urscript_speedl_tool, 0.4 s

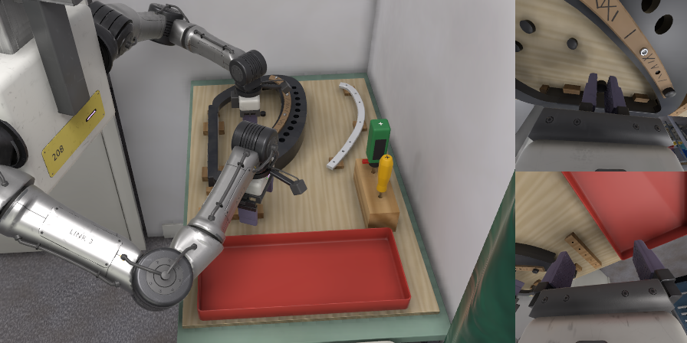R -20 917 861, 0 100 0, -33 0 -95, 94. L -40 993 1238, 0 100 0, 5 0 -100, 16. Base. Camera 1084, -1 69 72, 100 2 0

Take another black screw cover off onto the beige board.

speedl(in_tool([0.000, 0.000, 0.000, 0.00, 0.00, 0.00]), a=5) # right
rq_move(0) # right
speedl(in_tool([-0.017, -0.014, 0.138, 0.00, 0.00, 0.00]), a=5) # left
rq_move(255) # left
set_base([0.000, 0.000, 0.000])
